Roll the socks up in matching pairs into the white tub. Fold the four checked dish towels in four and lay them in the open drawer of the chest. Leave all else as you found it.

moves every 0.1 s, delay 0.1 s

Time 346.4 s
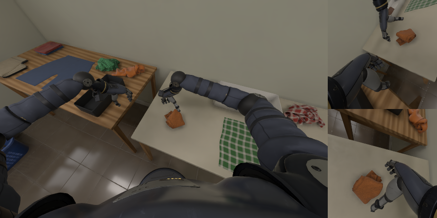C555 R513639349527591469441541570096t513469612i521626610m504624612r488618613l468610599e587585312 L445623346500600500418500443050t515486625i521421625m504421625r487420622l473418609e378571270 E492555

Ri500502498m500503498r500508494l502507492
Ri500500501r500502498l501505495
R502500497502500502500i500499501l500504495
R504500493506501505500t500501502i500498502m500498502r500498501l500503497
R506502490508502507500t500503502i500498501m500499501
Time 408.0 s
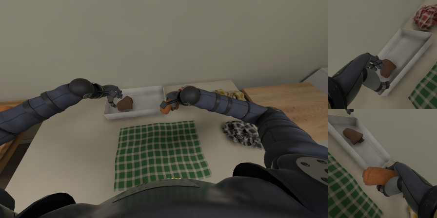C555 R512627340500600500459500591016t516533624i521564625m504563625r488558622l472559609e601591300 L437619344500600500482500402050t515486625i521421625m504421625r487420622l473418609e375571263 E492555

B500500500
E505500
E519500
E532500
E533500
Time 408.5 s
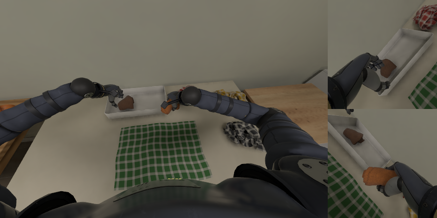C555 R517627339500600500463500593016t516533624i521564625m504563625r488558622l472559609e604591296 L441619347500600500478500402050t515486625i521421625m504421625r487420622l473418609e376571268 E494555

hold
hold
hold
hold
hold
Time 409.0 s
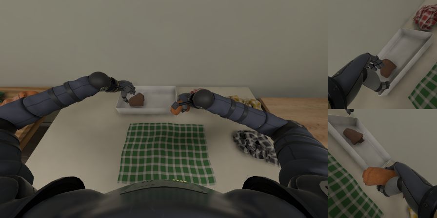C555 R527627337500600500472500596016t516533624i521564625m504563625r488558622l472559609e610591286 L453619352500600500469500405050t515486625i521421625m504421625r487420622l473418609e380571280 E500555

hold
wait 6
R494500506
R489500513 L499500500500499500500l500501500
R486500516
R486500516 L499501499
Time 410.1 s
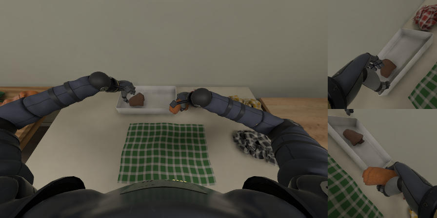C555 R525627340500600500472500596016t516533624i521564625m504563625r488558622l472559609e607592288 L453619352500600500469500405050t515486625i521421625m504421625r487420622l473418609e380571280 E500555

R486500516 L499500498500499500500
R485500517 L498500497t500499500r500501500
R484501518 L498500497500499500500t500495499i500503500m500501500
R484501519 L497501496t500499500i500500501m499500500
R483501520 L495501496500499500500t500496500i500502500m500502500
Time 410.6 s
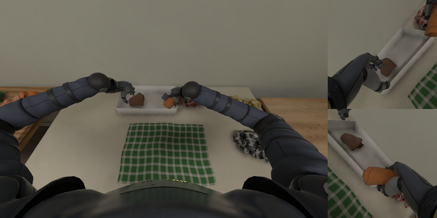C555 R517627349500600499472501596016t516533624i521564625m504563625r488558622l472559609e597593295 L452619351500600500471500404049t515484624i521421625m504421625r487421622l473419609e379571279 E500555

R482502520 L495501495500499500500t500501500i500501500m500501500l500501500
R482503520 L495501494500499500500i500501500
R483503521501499500500 L494502493500498500500r500501500
R483503522 L493502492
R483504521 L493502491500499500500t500499500i500501500l500501500
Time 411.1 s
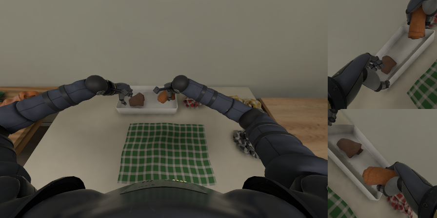C555 R507629360500600500471500596016t516533624i521564625m504563625r488558622l472559609e586592301 L449620348500600500473500404046t515484624i521422626m504422625r487421622l473419609e377570276 E500555

R483505520e480495510 L493502491500499500500t500499500m500501500
R484506520 L492503490500498500500m500501500r500501500l500502500
R485508519 L491503488500497500500t500495500i500504500m500502500
R486511518 L489503487500497500500t500501500i500501500m499500500r500502500
R488518518500502500500 L489503485500497500500t500496500i500503500m500501500l500501500
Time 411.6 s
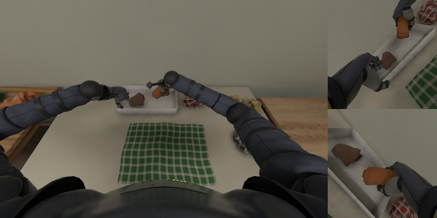C555 R498633372500600500471500596016t516533624i521564625m504563625r488558622l472559609e572591306 L444622342500600500477501403042t515481624i521425626m504423625r487423622l473421609e373569269 E500555

R489523516 L487504483499496500500t500501500i500500499r500502500l500501500
R490526513501502500500 L488504483499496500500t500499500m500502500l500501500
R493526510 L490504484500497500500i500499500
R496525505 L492503487500498500500
R498522502 L494502490
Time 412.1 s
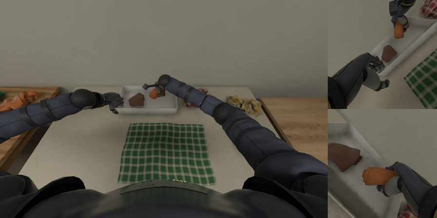C555 R493644380501600500474501597016t516533624i521564625m504563625r488558622l472559609e563593306 L439624334500600500483500402041t515481624i521426625m504425625r487425622l473422609e370567262 E500555

R499521501 L495502491500499501500
R499519501 L496502492
R500518501 L497502494
R500518500 L498501495
R500517500 L498501495
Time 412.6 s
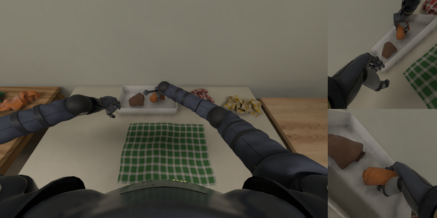C555 R492655380501600500474500597016t516533624i521564625m504563625r488558622l472559609e559596304 L436625330499600500484500401041t515481624i521425626m504425625r487425622l473422609e368565257 E500555

R500516500 L499501495
R500510500
hold
L500500500
hold
hold
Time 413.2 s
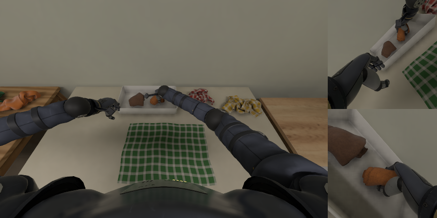C555 R492662381500600500474500597016t516533624i521563625m504563625r488558622l472559609e556598303 L435625328499600500484500401041t515481624i521425626m504425625r487425622l473422609e367564256 E500555

R500501500t499500500i500499500r500501500l500502500
R500502500t499498500i500501500m500502500r500505500l500506500
Rt499492500i500506500m500506500r500510500l499512501
Rt500492500m500507500r500510500l500510500
Rt500493500i500506500m500506500r500508500l501507500
Rt500497500i499504500m500504500
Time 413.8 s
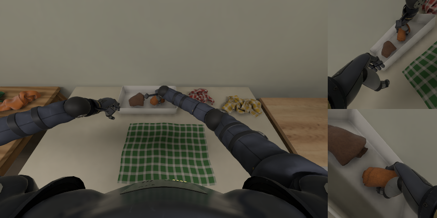C555 R492662381500600500474500597028t515525624i521568625m504568625r488568621l472570609e556598303 L435625328499600500484500401041t515481624i521425626m504425625r487425622l473422609e367564256 E500555

hold
Rt500498500i500505500m501505500r500503500l500503500
Rt500497500i500506500m501506501r500504500l500504500
Rr500503500
hold
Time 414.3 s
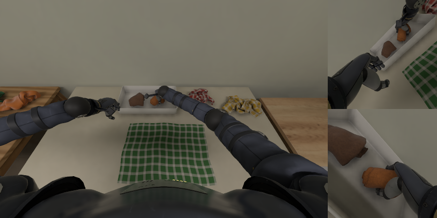C555 R492662381500600500474500597039t515521624i521575625m504575625r487573622l472575609e556598303 L435625328499600500484500401041t515481624i521425626m504425625r487425622l473422609e367564256 E500555

Rt500496500i500505500m500505500r500504500l500504500
Ri500505500m500506500l500504500
hold
hold
Rt500495500i500505500m499505500r500504500l500504500
Rr500504500
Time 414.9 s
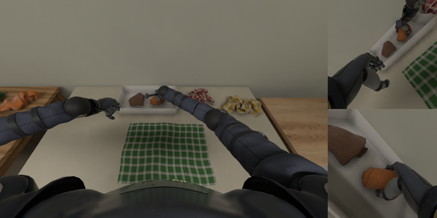C555 R492662381500600500474500597048t515517624i521580625m505580625r487577622l472579609e556598303 L435625328499600500484500401041t515481624i521425626m504425625r487425622l473422609e367564256 E500555

hold
Ri501501501
Rt501496500i501503500m500504500r500504500l500504500
Rr500504500
Rt500495500i500504500m500505500r500505500l500505500
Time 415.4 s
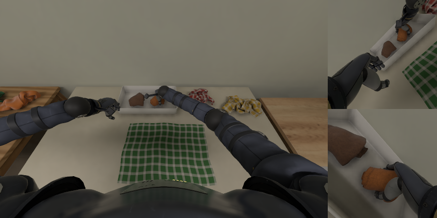C555 R492662381500600500474500597060t515511624i522586625m504586625r487583622l472585609e556598303 L435625328499600500484500401041t515481624i521425626m504425625r487425622l473422609e367564256 E500555

Rt500495500i500506500m500506500r500505500l500504500
Rm501506500
Rl500501500
Rt500495500i499505500m501505501r500505500l500505498
hold
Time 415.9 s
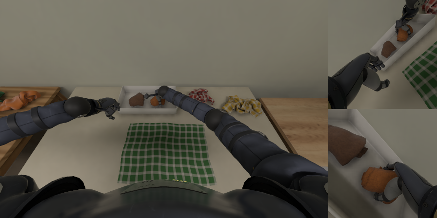C555 R492662381500600500474500597074t515505625i521593625m504593625r487589622l472591609e556598303 L435625328499600500484500401041t515481624i521425626m504425625r487425622l473422609e367564256 E500555

hold
Ri500498500
Rt500504500r500498500l500498501
Rt500512501i500494501m499497500
Rt501520500i500491501m499495500
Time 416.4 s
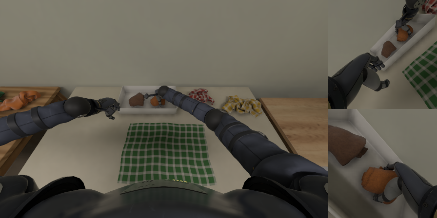C555 R492662381500600501474500597076t515503625i521594625m505595626r487592622l472594608e556598303 L435625328499600500484500401041t515481624i521425626m504425625r487425622l473422609e367564256 E500555

Rt501515500m500494500r500498500l500498501
Rt500506499r500496500l500497501
Ri500496499m500494499r500491500l500492501
R501497499m500494499r500491500l500492501e503496503
R501491499t500498500l500494500
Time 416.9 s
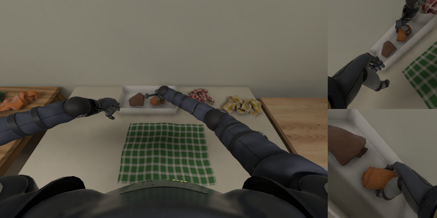C555 R492662381500600500474500597053t515518624i521585626m504588625r487585622l472586610e556598303 L435625328499600500484500401041t515481624i521425626m504425625r487425622l473422609e367564256 E500555

R500484500t500499500i500498500m500496500r500496500l500496500
R500481500499501501500r500497500
R500479500l500498500
R500477500r500498500l500498500
R501476499i500499500r500498500
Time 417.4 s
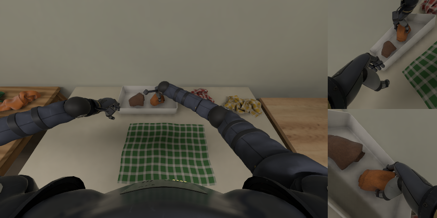C555 R492653380500600500475500597051t515517624i521582625m504583625r487578622l472580610e559596304 L435625328499600500484500401041t515481624i521425626m504425625r487425622l473422609e367564256 E500555

R502475498t500495500m500499501r500502500l500502500
R503475496t500487500i500508500m500507501r500512500l500511499
R505478496t500485500i500511500m500510500r500515500l500514498
R504488497
hold
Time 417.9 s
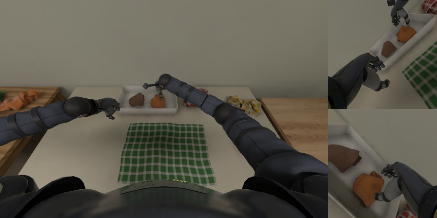C555 R493641379500600500475500597071t515505624i521590626m504590625r487590622l472591608e564593306 L435625328500600500484500401041t515481624i521425626m504425625r487425622l473422609e367564256 E500555

Rm500501500
R500500500l500501500
R502494498
R504487496
R506483495
R506483494
